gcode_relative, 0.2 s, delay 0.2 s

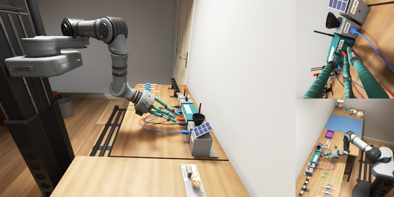R 679 -71 80, 86 3 -50, -20 -89 -40, 26. Base. Camera 578 -666 457, -4 90 -42, 100 5 -1

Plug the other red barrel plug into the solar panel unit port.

G91 G1 X-19.3 Y41.6 Z-1.3 A0.8 B1.2 C-1.2 S28.6
